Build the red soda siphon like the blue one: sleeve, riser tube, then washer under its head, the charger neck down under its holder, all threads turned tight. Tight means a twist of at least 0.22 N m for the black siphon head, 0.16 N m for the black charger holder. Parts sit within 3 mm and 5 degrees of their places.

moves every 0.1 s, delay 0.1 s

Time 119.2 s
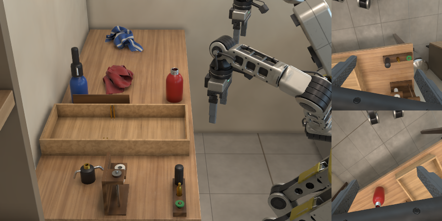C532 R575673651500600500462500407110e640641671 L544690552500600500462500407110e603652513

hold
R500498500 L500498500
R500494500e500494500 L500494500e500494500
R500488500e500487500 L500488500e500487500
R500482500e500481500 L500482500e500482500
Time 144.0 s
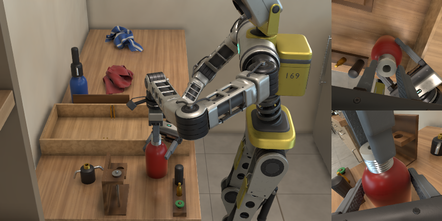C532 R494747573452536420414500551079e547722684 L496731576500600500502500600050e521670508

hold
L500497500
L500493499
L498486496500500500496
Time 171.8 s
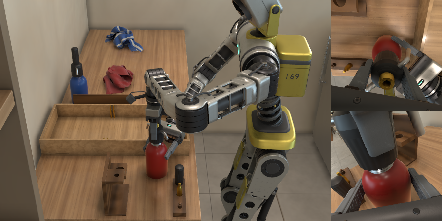C532 R494747573452536420414500551079e547723684 L495727576500600500541500591051e520665508

L500502499500557500500e500497500
L500502499500557500500
L500502500500557500500
L500502500500557500500
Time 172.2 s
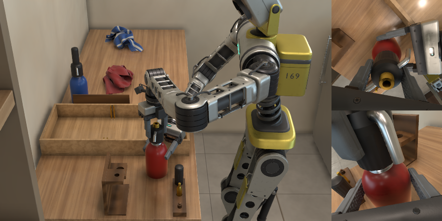C532 R494747573452536420414500551079e547723684 L495727576500600500595500530051e520664508

L500502500500557500500
L500502499500557500500e500497499
L500502499500557500500
L500502499500557500500
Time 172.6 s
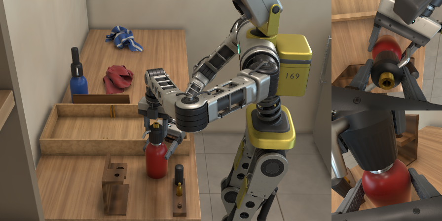C532 R494747573452536420414500551079e547723684 L496727576500600500586500448051e520663508

L500503500500557500500
L500503500500557500500
L500503500500557500500e499499500
L500503499500557500500
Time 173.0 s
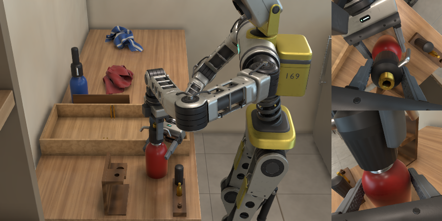C532 R494747573452536420414500551079e547723684 L496727576500600500518500402051e520663508

L500503500500556500500
L500503500500556500500
L500503500500553500500e499499500
L500503500500542500500
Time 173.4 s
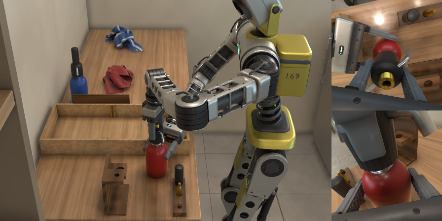C532 R494747573452536420414500551079e547723684 L496727576500600500439500420051e520663508

L500503500500529500515
L500503500500515500500
hold
L500500500
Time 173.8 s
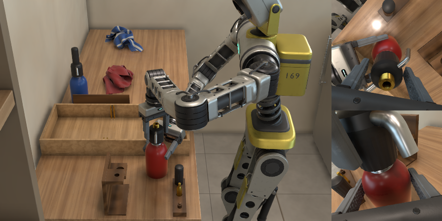C532 R494747573452536420414500551079e547723684 L495728575500600500415500447066e520663508

hold
hold
hold
L500494500
L500488500
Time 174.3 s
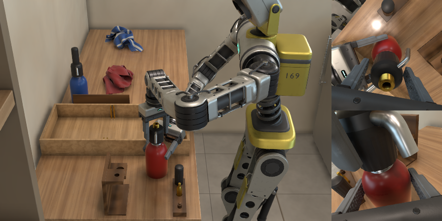C532 R494747573452536420414500551079e547722684 L495727575500600500415500447066e520663508

L500482500500495500500
L500479500500487500500
L500484500500472500500
L500490500500458500500e501493499
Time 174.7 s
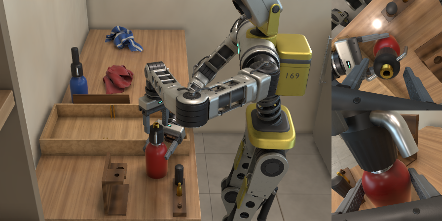C532 R494747573452536420414500551079e547722684 L495720575500600500429500430066e520660508

L500496500500449500500e500493501
L500499500500444500500
L501500500500441500500
L500500500500441500500
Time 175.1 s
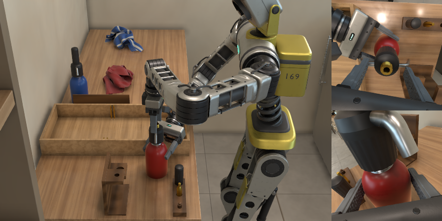C532 R494747573452536420414500551079e547723684 L496719575500600500502500400066e520658508

L500500500501441500500
L500500500501441500500e500499501
L501500500500441500500
L500500500500441500500
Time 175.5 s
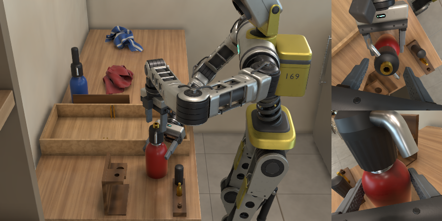C532 R494747573452536420414500551079e547723684 L496719575500600500578500438066e520658508

L500500500500441500500e500498500
L500500500500441500500
L500500500500441500500
L500500500501441500500e500499501
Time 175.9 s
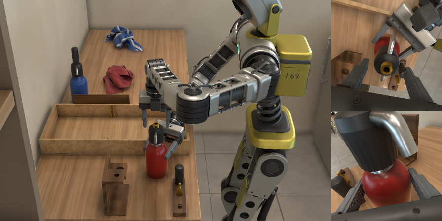C532 R494747573452536420414500551079e547723684 L496719575500600500598500520066e520658508

L500500500501441500500
L500500500500441500500
L500500500500441500500e500497501
L500500500500441500500
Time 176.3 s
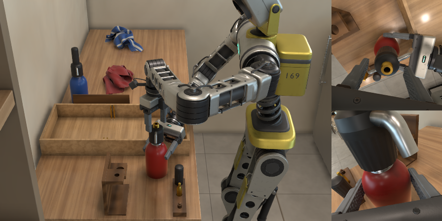C532 R494747573452536420414500551079e547723684 L495719575500600500547500588066e521657508

L501500500500441500500
L500499500500441500500
L500500500500441500500
L500501500500441500500e500496500
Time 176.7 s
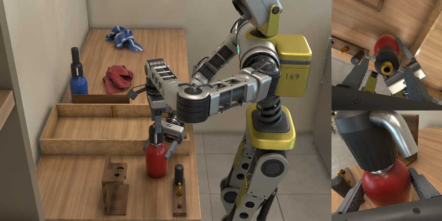C532 R494747573452536420414500551079e547723684 L495719575500600500462500592066e521657508

L501502500500443500500
L500503500500447500500
L500510500500457499500
L500515500500467500500
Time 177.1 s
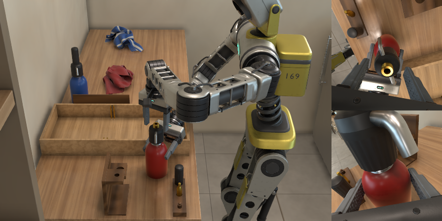C532 R494747573452536420414500551079e547723684 L495721575500600500408500540066e520657508

L501515500500480500500
L500512500500490500478
L500507501
L500502501500499500500
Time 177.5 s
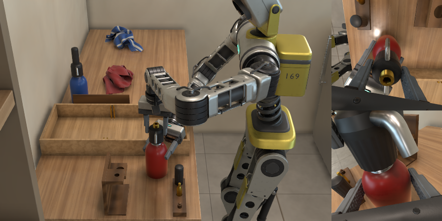C532 R494747573452536420414500551079e547723684 L495725575500600500402500521051e520660508

hold
hold
L501502500500500500493
L501502500500500500504
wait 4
L500502500500511500500
L500502500500523500500
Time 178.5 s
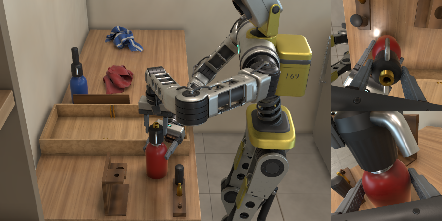C532 R494747573452536420414500551079e547723684 L495725575500600500402500522051e520660508

L501502500500537500500e500497500
L501502500500550500500
L501502500500557500500
L501502500500559500500
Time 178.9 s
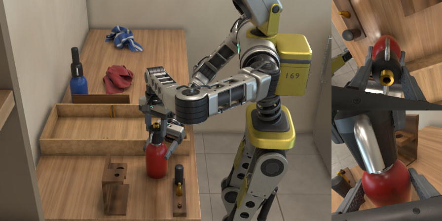C532 R494747573452536420414500551079e547722684 L495726575500600500432500573051e520659508

L501502500500559500500
L501502500500559500500e500500500
L501502500500559500500
L501502500500560500500
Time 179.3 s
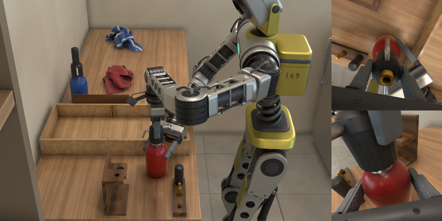C532 R494747573452536420414500551079e547722684 L495726576500600500511500599051e520659508

L501502500500560500500e500498501
L501502499500559500500
L501502499500559500500
L501502499500559500500
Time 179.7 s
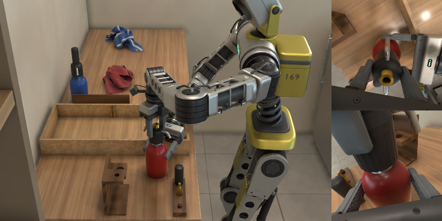C532 R494747573452536420414500551079e546723684 L495726576500600500583500556051e520659508

L501502499500559500500
L500502499500560500500e500498500
L500502499500560500500
L500502499500559501500
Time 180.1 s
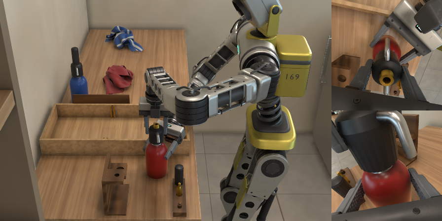C532 R494747573452537420414500551079e547722684 L496726576500600500596500473051e520659509

L500501499500558501500
L500501499500559500500
L500501499500559501500e500499501
L500501500500559501500
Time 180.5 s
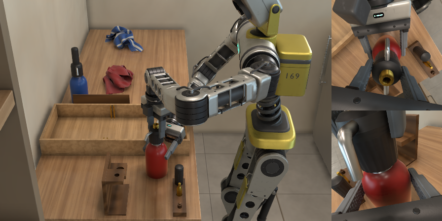C532 R494747573452537420414500551079e547723684 L496726576500600500542500409051e520659508

L499501500500559501500
L499501500500559500500
L500501500500558500500e500498500
L500501500500555501500
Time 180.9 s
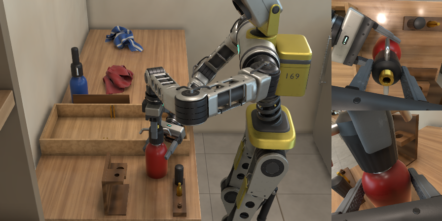C532 R494747573452536420414500551079e547723684 L496726575500600500458500409051e520659509

L500501500500543500500
L500501500500529500515
L500501500500516500500
hold
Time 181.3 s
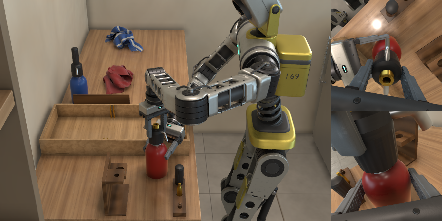C532 R494747573452536420414500551079e547723684 L496726575500600500416500445066e520659509

hold
hold
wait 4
L501500500
hold
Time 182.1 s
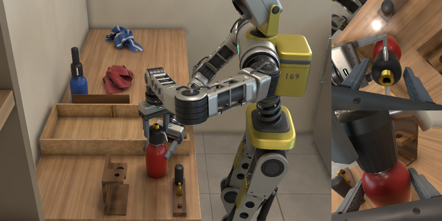C532 R494747573452536420414500551079e547723684 L496726575500600500415500447066e520659509

hold
hold
L500495500500492500500
L500489500500482500500
L500485500500469500500e501491500
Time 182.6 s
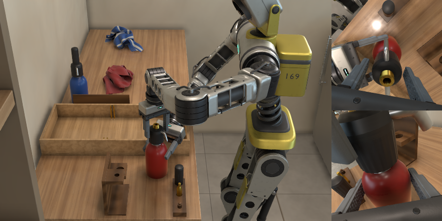C532 R494747573452536420414500551079e547723684 L496725575500600500420500440066e520659508

L500484500500457500500e502490498
L500489500500450500500e501492500
L500495500500447500500
L500498500500446500500
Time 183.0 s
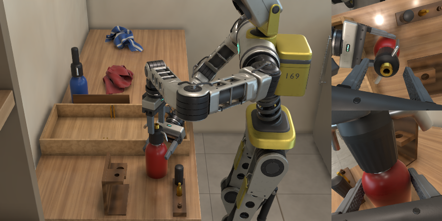C532 R494747573452536420414500551079e547723684 L496720575500600500472500404066e520655508

L500499500500445500500
L501500500500445500500
L500500500500445500500e500496501
L500500500501445500500
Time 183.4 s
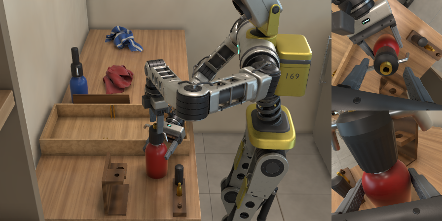C532 R494747573452536420414500551079e547723684 L496719575500600500551500414066e520655508

L500500500500445500500
L501500500500445500500
L500500501500446500500
L500500500500446500500e500498500
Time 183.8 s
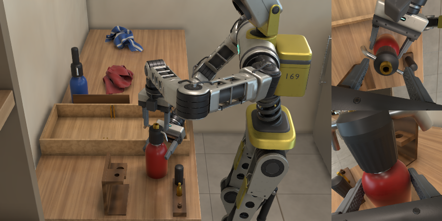C532 R494747573452536420414500551079e547723684 L496719575500600500598500478066e521655508

L500500500500445500500
L500502500500445500500
L500506500500446500500e499499502
L500511500500448500500
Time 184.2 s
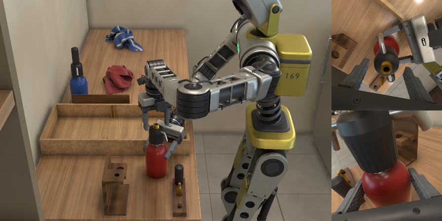C532 R494747573452536420414500551079e547723684 L496720575500600500583500556066e520654508

L500515500500452500500
L501514500500463500500
L500510500500475500478
L500506500500487500500
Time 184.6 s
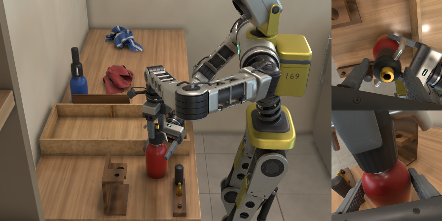C532 R494747573452536420414500551079e547723684 L496725575500600500535500594066e520657509

hold
hold
L500501500500502501500
L500501500500511501500
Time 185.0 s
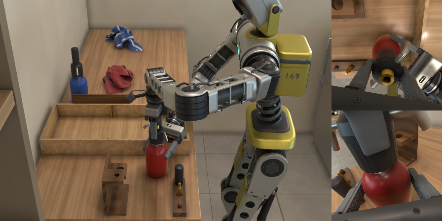C532 R494747573452536420414500551079e547723684 L496726575500600500527500596052e520657509

L500501500500523500500
L500501500500538500500e500499500
L500501500500551500500
L500501500500558500500
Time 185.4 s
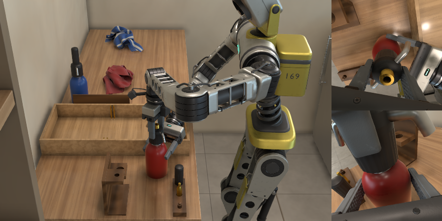C532 R494747573452536420414500551079e547723684 L496726575500600500564500577052e520657509

L501501500500560500500e500499500
L501501500500561500500
L501501500500561500500
L501501500500560500500
